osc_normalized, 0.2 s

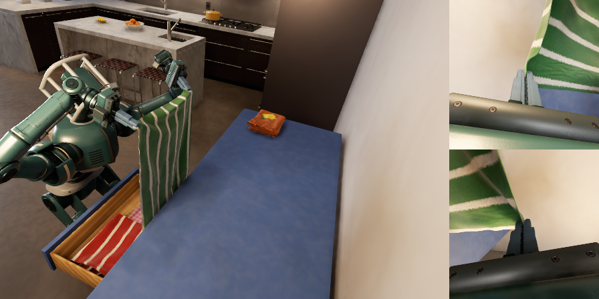R 444 -170 1323, 93 9 -37, 37 -1 93, 2. L 447 171 1321, 82 -46 -33, -37 0 -93, 2. Base. Camera 930 -751 1761, -25 78 -57, 93 37 10

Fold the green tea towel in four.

[0.151, -0.001, -0.029, 0.005, -0.010, -0.001, 0.97, 0.150, 0.002, -0.025, 0.003, -0.005, -0.001, 0.93, 0.000, 0.000, 0.000]
